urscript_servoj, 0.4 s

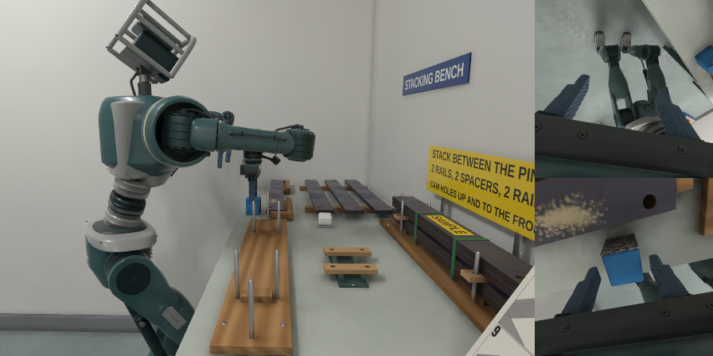R joints 82 24 -88 110 -96 92 124, 378 -37 66, -2 0 -100, -62 -79 1, 64. L joints 115 57 -119 90 -51 89 -161, 431 283 153, -30 -34 -89, -6 -93 37, 86. Torso joints 391. Base. Camera -279 -1074 335, 56 81 -16, 82 -57 -1
servoj([1.4355, 0.4127, -1.5293, 1.9128, -1.6748, 1.5998, 2.1642]) # right
rq_move(105) # right
servoj([2.0016, 0.9899, -2.0788, 1.5640, -0.8819, 1.5505, -2.8030]) # left
rq_move(55) # left
set_torso([0.391])
set_base([0.000, 0.000, 0.0000])

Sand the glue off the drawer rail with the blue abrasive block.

servoj([1.3578, 0.4138, -1.5920, 1.8935, -1.7747, 1.5283, 2.1551]) # right
rq_move(120) # right
set_base([0.000, 0.000, 0.0002])
